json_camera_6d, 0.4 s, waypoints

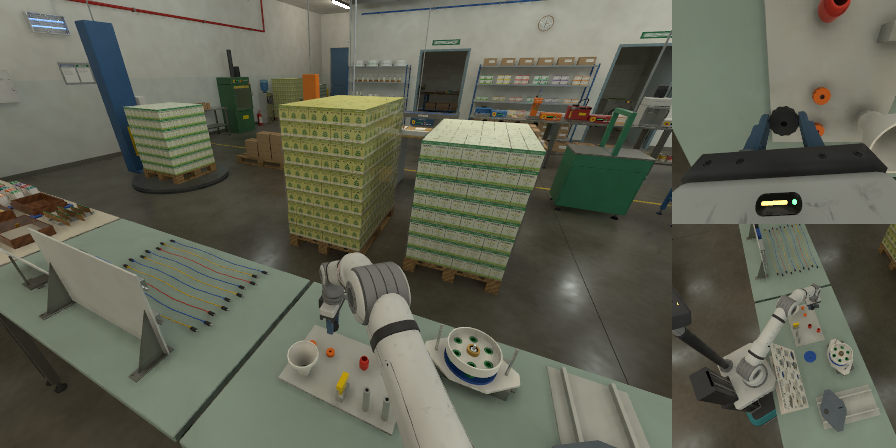R -10 345 970, 0 88 48, -36 45 -82, 41. Base. Camera 838, 0 -88 -48
{"arm": {"position": [-0.010, 0.345, 0.970], "rotation": [0.934, 0.174, -0.312, -0.358, 0.448, -0.819], "gripper": 0.041}, "base": [0.000, 0.000, 0.000]}

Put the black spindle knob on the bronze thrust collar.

{"arm": {"position": [0.134, 0.312, 0.905], "rotation": [0.995, -0.048, 0.093, 0.105, 0.476, -0.873], "gripper": 0.031}, "base": [0.000, 0.000, 0.000]}
